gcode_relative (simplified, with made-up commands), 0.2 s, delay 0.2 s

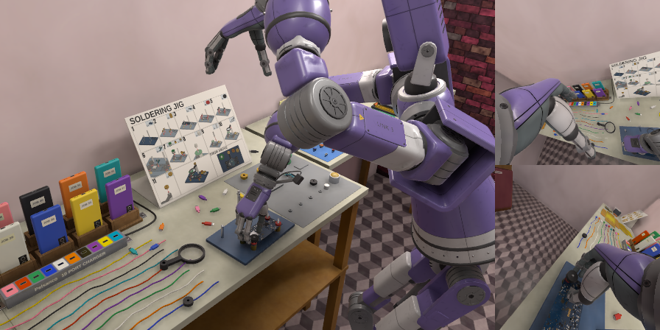R 429 60 54, 0 0 -100, 50 87 0, 38, tips 15 21 125, 23 74 126, 6 72 125, -10 40 66. L 464 110 541, 0 0 -100, -100 0 0, 96, tips 15 12 123, 21 -106 124, 4 -106 125, -13 -107 122. Base. Camera 281 1041 877, 14 -84 -52, -98 -19 3

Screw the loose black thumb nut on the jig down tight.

T1 G91 G1 X0.0 Y0.0 Z0.0 A0.0 B0.0 C0.0 S37.1
T1 M100 (index) 1.3 0.5 0.2
